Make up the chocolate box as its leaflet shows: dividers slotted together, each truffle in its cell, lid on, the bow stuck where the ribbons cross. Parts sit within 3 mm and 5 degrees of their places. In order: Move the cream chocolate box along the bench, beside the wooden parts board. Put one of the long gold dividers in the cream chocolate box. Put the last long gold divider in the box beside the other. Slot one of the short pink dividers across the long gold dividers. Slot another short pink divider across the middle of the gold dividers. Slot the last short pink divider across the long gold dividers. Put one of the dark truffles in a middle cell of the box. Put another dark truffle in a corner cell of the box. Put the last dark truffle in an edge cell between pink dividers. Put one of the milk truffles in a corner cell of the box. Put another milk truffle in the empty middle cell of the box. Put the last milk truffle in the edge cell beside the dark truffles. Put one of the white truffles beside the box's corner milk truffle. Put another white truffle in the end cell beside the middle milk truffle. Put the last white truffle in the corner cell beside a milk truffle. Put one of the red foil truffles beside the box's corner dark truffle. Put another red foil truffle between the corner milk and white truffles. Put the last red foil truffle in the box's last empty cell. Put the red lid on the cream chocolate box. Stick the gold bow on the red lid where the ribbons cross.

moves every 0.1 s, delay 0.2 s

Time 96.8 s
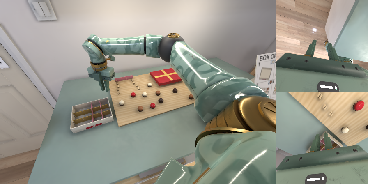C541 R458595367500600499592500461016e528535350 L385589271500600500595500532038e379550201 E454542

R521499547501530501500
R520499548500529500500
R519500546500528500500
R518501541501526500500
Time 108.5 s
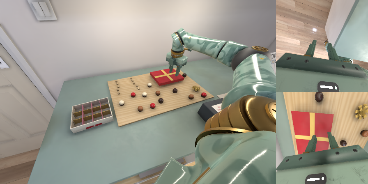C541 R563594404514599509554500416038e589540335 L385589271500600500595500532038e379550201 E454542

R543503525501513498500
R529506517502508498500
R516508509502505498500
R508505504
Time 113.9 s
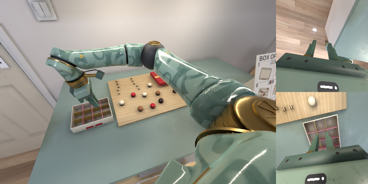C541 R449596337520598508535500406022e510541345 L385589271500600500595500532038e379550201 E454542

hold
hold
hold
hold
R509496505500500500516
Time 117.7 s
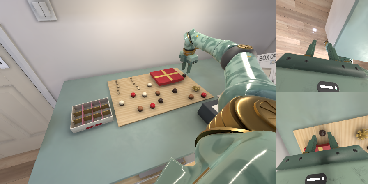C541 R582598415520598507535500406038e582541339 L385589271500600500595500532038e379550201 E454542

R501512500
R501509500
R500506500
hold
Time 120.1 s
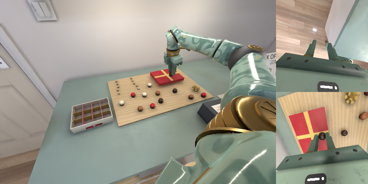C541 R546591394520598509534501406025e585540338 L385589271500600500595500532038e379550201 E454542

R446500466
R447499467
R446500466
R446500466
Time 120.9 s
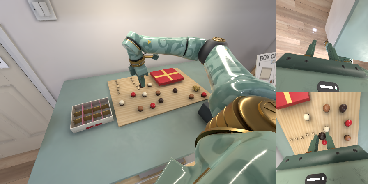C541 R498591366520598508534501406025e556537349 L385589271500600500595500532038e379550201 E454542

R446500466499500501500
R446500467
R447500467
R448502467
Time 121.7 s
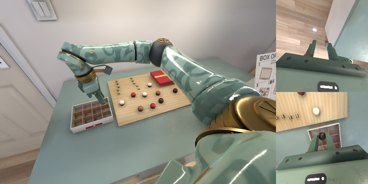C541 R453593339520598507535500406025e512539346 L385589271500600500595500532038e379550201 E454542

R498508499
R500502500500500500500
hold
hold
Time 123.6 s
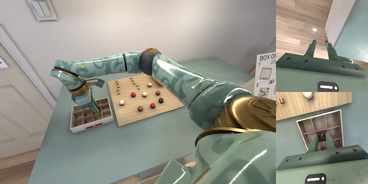C541 R448603337520598507535500406025e509545344 L385589271500600500595500532038e379550201 E454542

hold
hold
R501495500e501501500 L497500496
R501488500 L491501490
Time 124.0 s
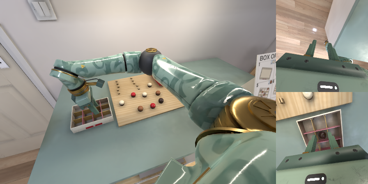C541 R448603337520598507535500406038e509545344 L385589271500600500595500532038e379550201 E454542

R507484507499499501500 L482502480
R517483520499497502500 L472503469
R527487532499496503500 L469503466
R534491539499496503500 L472503468
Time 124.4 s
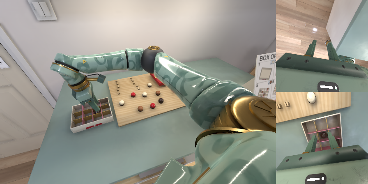C541 R452597341518598507537500407038e514542346 L377590263500600500595500532038e379551193 E454542

R537495543499495503500 L478503476
R538497544498495503500 L486502484
R538498545498495504500 L493500491
R536498543499496504500 L498499497
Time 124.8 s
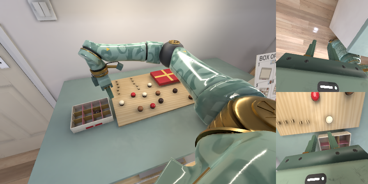C541 R468595359512599506544500410038e534540351 L367592252500600500595500532038e379553183 E454542

R534497540499496503500
R528498533499496502500 L500500500
R521498525499497501500
R514499516
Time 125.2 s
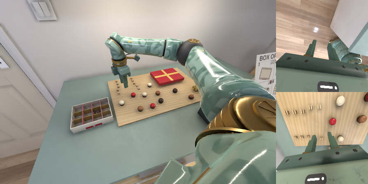C541 R483594376507600504549500413038e548539351 L366592251500600500595500532038e378553182 E454542

R508499508500500501500
hold
hold
hold
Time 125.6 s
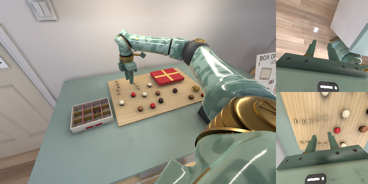C541 R487594381505600503550500414038e551539350 L366592251500600500595500532038e378553182 E454542

B500501499
B503506490
B508516474
B513524459
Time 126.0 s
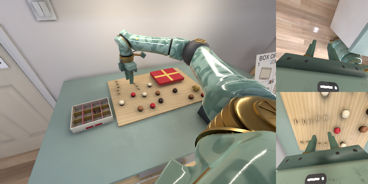C541 R486594381505600503550500414038e550539351 L366591251500600500595500532038e378553182 E454542

B515528453
B514526456
B510519467
B505510482
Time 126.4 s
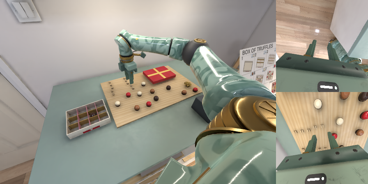C541 R487594381506600503550500414038e551539351 L366592251500600500595500532038e379553182 E454542

B503509486
B506517474
B510526459
B512531451
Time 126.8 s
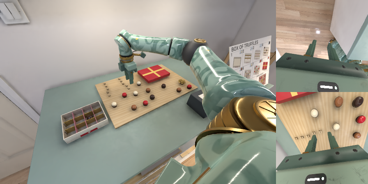C541 R486594381505600503550500414038e550539350 L365591251500600500595500532038e378553182 E454542

B510529454
B507521467
B504510483
B503509485
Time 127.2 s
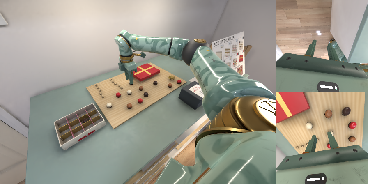C541 R487594381506600503550500414038e551539351 L366592252500600500595500532038e379553183 E454542

B505519472
B508529458
B509532453
B508529456
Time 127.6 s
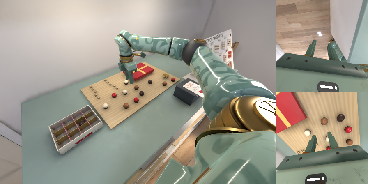C541 R487594381506600503550500414038e550539351 L366592251500600500595500532038e378553182 E454542

B505521468
hold
hold
hold
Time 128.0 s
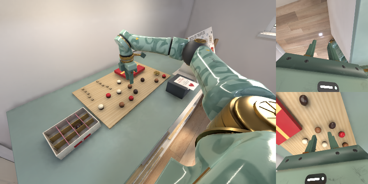C541 R487594381506600503550500414038e551539351 L366592252500600500595500532038e379553183 E454542

hold
hold
hold
hold
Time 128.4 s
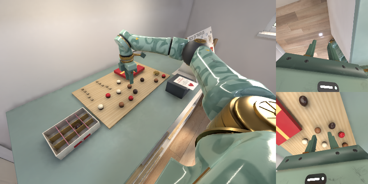C541 R487594381506600503550500414038e551539351 L366592251500600500595500532038e379553182 E454542

R507500508500498501500
R516501517499496501500
R527503530499494502500
R535503539499492503500
R534505538498492503500
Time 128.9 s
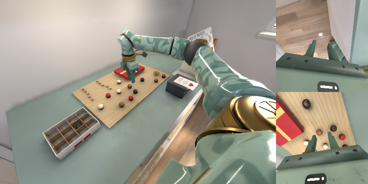C541 R491594386504600502554500416038e554539350 L366592251500600500595500532038e379553182 E454542

R529507533499493502500
R519509521500495501500
R509509510500497501500
R503506503
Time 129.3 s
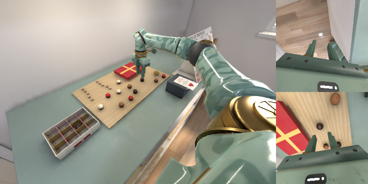C541 R505597401500600500563500422038e556541350 L366592251500600500595500532038e378553182 E454542

hold
hold
hold
R501499500
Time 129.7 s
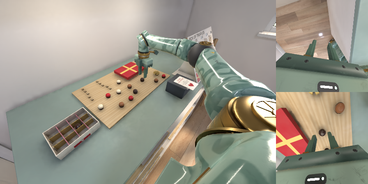C541 R507600403500600500564500424038e556541350 L366592251500600500595500532038e378553182 E454542

hold
hold
hold
R499504499
R499509498
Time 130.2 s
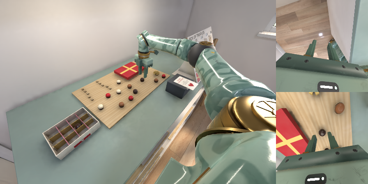C541 R507599403500600500564500423038e556541350 L366592251500600500595500532038e378553182 E454542

R500511498
R500510500
R500507500
R500504500
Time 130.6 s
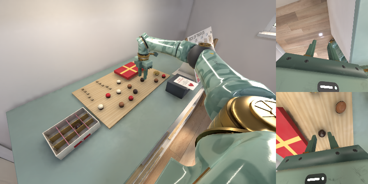C541 R507603402500600500564500424038e556543350 L366592251500600500595500532038e378553182 E454542

hold
hold
hold
R501500499500500499484
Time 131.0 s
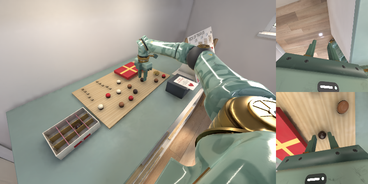C541 R506605402500600500564500423038e556544350 L366592251500600500595500532038e378553182 E454542

hold
hold
hold
R500494500
R500485500
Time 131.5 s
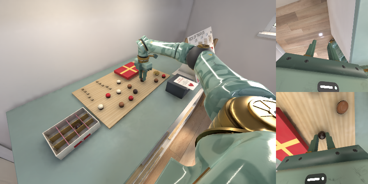C541 R507605402501600500564500423025e556544350 L366592251500600500595500532038e378553182 E454542

R496476494
R488470486500499500500
R477473476500498500500
R466482465499498500500
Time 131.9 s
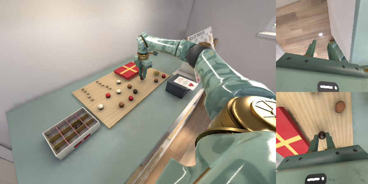C541 R505598401500600500565500424025e556540350 L366592251500600500595500532038e378553182 E454542

R461492458499498500500
R459497457500498500500
R458499457500498500500
R458500456499498500500
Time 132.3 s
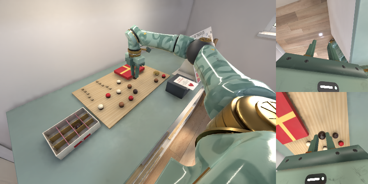C541 R490591386501600500567500426025e552538350 L366592251500600500595500532038e379553182 E454542

R458500456499498500500
R459499457499497501500
R458499456
R459500457500498500500
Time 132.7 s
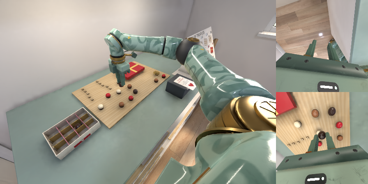C541 R470591367501600500569500428025e539539351 L366592251500600500595500532038e378553182 E454542

R458500456500498500500
R459500457500498501500
R459499457500498501500
R459499458500497500500
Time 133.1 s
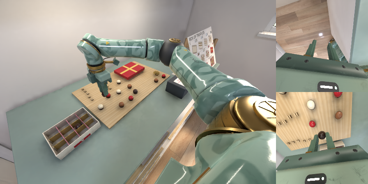C541 R451591348501600500571500430025e521539349 L366592251500600500595500532038e379553182 E454542

R458499457
R459500458500498501500e457505477
R459500458500498501500
R460501458500498501500
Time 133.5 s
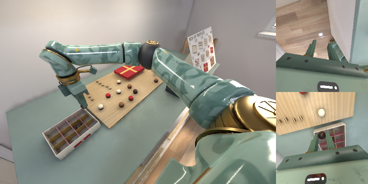C541 R433591330501600500574499432025e501539340 L366592251500600500595500532038e379553182 E454542

R463504462500498501500
R469509468500498501500
R479512479
R490512491500499501500
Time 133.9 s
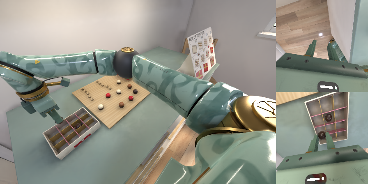C541 R415593313501600500576499435025e484540327 L366592252500600500595500532038e379553182 E454542

R497509497
hold
R501500500
hold
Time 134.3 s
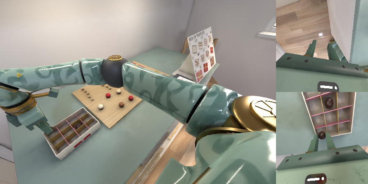C541 R411598308500600500577500436025e482543324 L366592251500600500595500532038e379553182 E454542

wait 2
R500503500
R500507501
R500508500
R500507500
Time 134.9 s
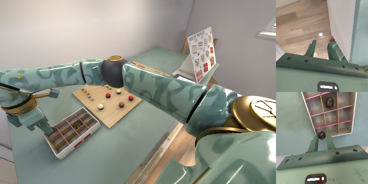C541 R411599309500600500577500436025e482544324 L366592252500600500595500532038e379553182 E454542

R500504500
R501503500
hold
hold
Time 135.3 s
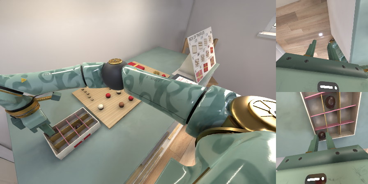C541 R411602309500600500577500436025e482545324 L366592251500600500595500532038e379553182 E454542

hold
R500499499500500500513
hold
hold
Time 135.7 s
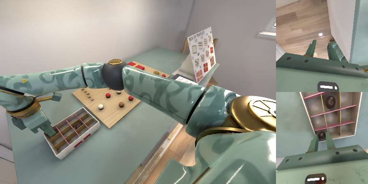C541 R411602309500600500577500436038e482545324 L366592251500600500595500532038e379553182 E454542

R501499500
R501495500
R502488501500501500500
R511485508500506500500
